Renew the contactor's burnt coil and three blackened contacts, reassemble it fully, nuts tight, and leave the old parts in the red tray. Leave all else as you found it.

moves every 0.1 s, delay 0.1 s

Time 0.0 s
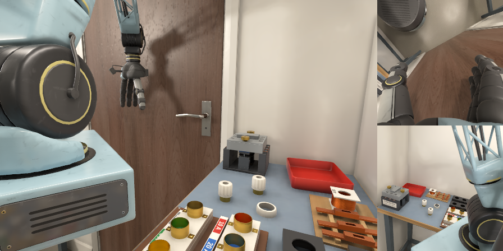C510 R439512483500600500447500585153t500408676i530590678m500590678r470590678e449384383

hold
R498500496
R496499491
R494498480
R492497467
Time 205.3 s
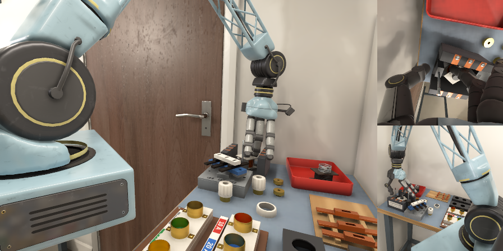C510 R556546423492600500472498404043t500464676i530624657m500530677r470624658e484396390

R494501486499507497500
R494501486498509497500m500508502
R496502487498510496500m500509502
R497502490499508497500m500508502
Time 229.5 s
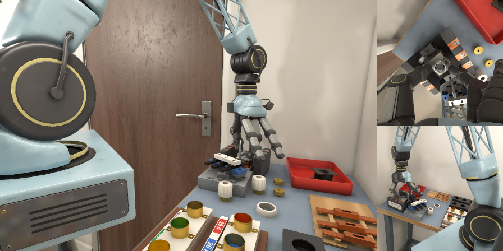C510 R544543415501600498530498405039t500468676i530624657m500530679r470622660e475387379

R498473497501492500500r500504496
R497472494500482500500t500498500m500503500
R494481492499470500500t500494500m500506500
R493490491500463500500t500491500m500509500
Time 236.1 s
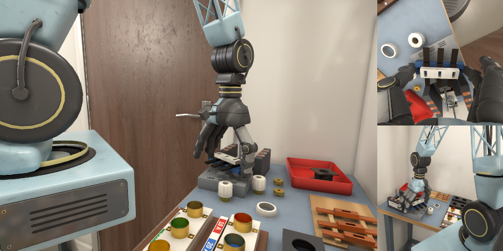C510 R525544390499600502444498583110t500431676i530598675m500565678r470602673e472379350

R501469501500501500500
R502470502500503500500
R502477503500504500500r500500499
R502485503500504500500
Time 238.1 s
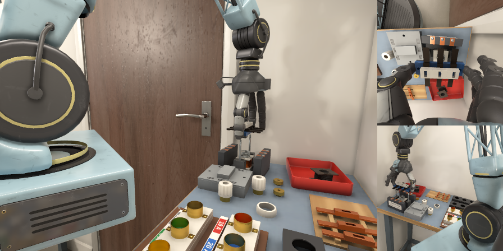C510 R545527415501600502553498585110t500431676i530595676m500565678r470595676e475381360

hold
hold
hold
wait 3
R500500499502500501500
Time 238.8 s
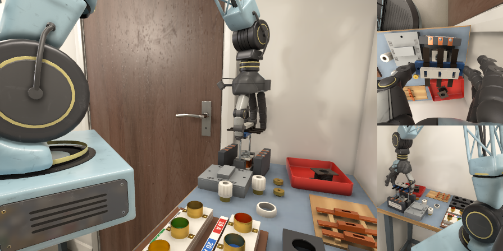C510 R545527416501600502554498584110t500431676i530595676m500565678r470595676e475381360

R500502499503500503500
R500503499
R500505500501500501500
R499505500
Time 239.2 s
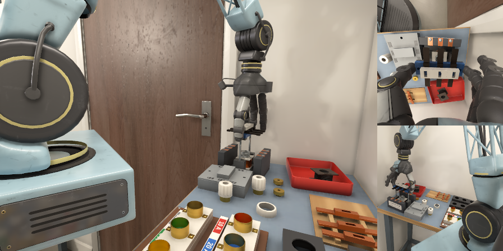C510 R545529416498600504554497584110t500431676i530595676m500565678r470595676e477382360

R500504499
hold
hold
hold
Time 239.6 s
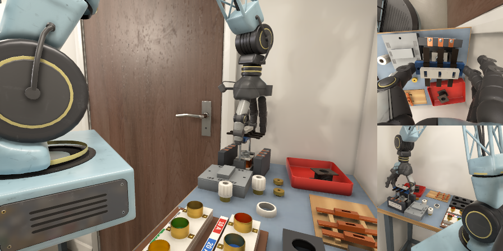C510 R545530415498600505554497584110t500431676i530595676m500565678r470595676e478382360

R500499500
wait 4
R500503500
R500508500
R500515500
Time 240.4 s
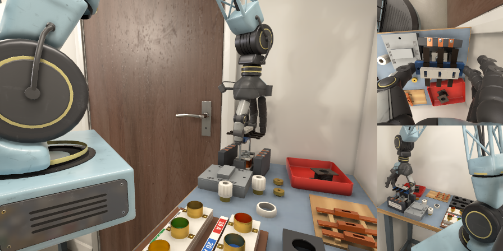C510 R545532415498600505554497584110t500431676i530595676m500565678r470595676e479383361

R500519500
R500519500
R500515500
R499511499
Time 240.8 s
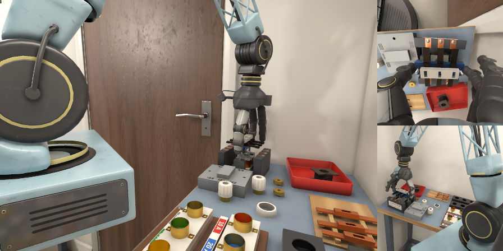C510 R545539416498600504554497584110t500431676i530595676m500565678r470595676e484385365

R499507500
R500502500
hold
hold
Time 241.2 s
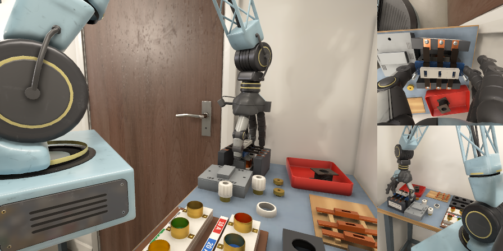C510 R545542415498600504554497584110t500431676i530595676m500565678r470595676e485386365

hold
hold
hold
R500500500t500508501m500488501
Rt500499500m500500501
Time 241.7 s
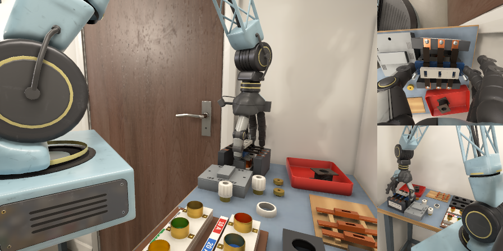C510 R545542416498600505554497584111t500431676i530595676m500565678r470595676e485386365

Rm500501500
hold
Rt500499500m500500499
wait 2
R500494500m500500501
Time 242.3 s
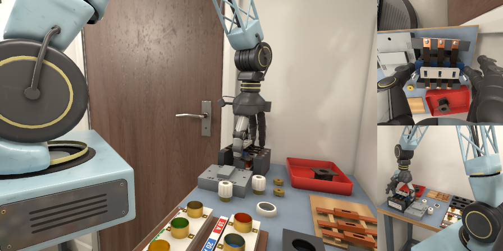C510 R545542416498600505554497584115t500428676i530595676m500567678r470595676e485386365

R500486500
R500473499
R500464499500499500500t500498500i500508496m500502500r500508496
R499464499500495500500t500496500i500516491m500505499r500517491
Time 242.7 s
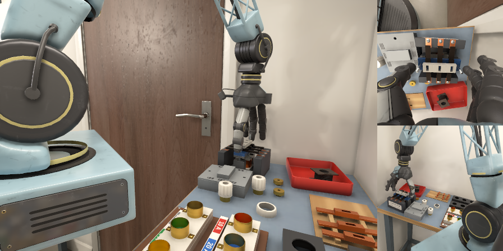C510 R545532415498600505554497584116t500428676i530596675m500567679r470597676e479383361

R499471499499490500500t500493500i500528482m500500499r500528481
R500483498499487500500t500498500m500495500
R499495498500485500500t500503500m500490500
R499501498500482500500t500506500m500489500
